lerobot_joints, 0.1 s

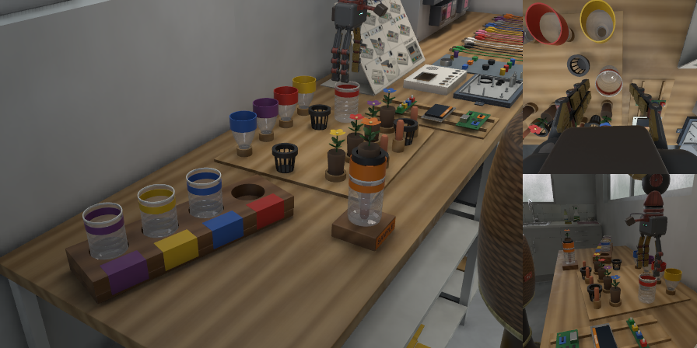R joints 8 40 22 67 0 50 -30, 738 -101 148, 0 0 -100, 36 -93 0, 82. Torso joints 295. Base. Camera -304 927 614, 72 -51 -47, -59 -81 -3
{"j1.pos": 8.3, "j2.pos": 40.4, "j3.pos": 22.3, "j4.pos": 67.0, "j5.pos": 0.4, "j6.pos": 49.9, "j7.pos": -30.0, "grip.pos": 62, "t1.pos": 295.2, "forward.pos": 0.0, "left.pos": 0.0, "turn_left.pos": 0.0}

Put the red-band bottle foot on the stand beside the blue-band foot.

{"j1.pos": 8.3, "j2.pos": 41.2, "j3.pos": 22.7, "j4.pos": 66.8, "j5.pos": 0.4, "j6.pos": 48.8, "j7.pos": -29.9, "grip.pos": 62, "t1.pos": 295.2, "forward.pos": -0.1, "left.pos": 0.0, "turn_left.pos": 0.0}
